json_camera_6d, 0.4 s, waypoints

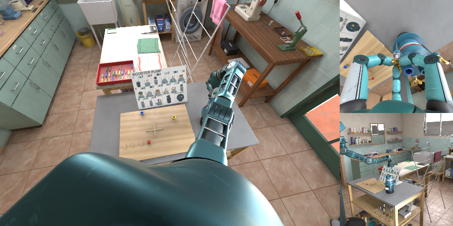R 261 -120 806, 0 54 84, 48 74 -48, 13, tips 0 -14 136, 14 8 136, -12 7 136. Base. Head 34 57. Camera 899, 0 -54 -84
{"arm": {"position": [0.261, -0.120, 0.806], "rotation": [0.879, -0.401, 0.259, 0.478, 0.738, -0.477], "gripper": 0.013, "thumb": [0.000, -0.014, 0.136], "index": [0.014, 0.008, 0.136], "middle": [-0.012, 0.007, 0.136]}, "base": [0.000, 0.000, 0.000], "head": [0.600, 0.999]}

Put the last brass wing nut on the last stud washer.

{"arm": {"position": [0.261, -0.112, 0.818], "rotation": [0.878, -0.404, 0.258, 0.479, 0.738, -0.476], "gripper": 0.000, "thumb": [0.000, -0.012, 0.134], "index": [0.007, 0.006, 0.133], "middle": [-0.007, 0.005, 0.133]}, "base": [0.000, 0.000, 0.000], "head": [0.599, 0.999]}
